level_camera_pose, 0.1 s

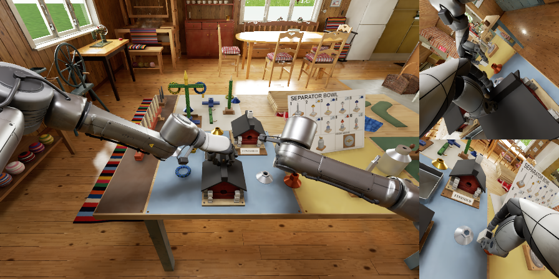R 254 495 505, 0 100 -1, 34 0 94, 6, tips 16 34 134, 18 65 135, 7 48 68, -11 46 60. L 52 490 490, 19 95 25, -98 20 -2, 17, tips 15 -31 134, 26 -64 135, 8 -65 134, -11 -47 60. Base. Head 0 38. Camera 646, 0 62 79, 100 0 0
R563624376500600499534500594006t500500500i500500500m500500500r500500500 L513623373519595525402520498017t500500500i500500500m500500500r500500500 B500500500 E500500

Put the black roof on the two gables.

R563624376500600499534500594000t504539481i508459475r500499500 L513624373517595525402518498002t501478493i498509497m499510496r500501500
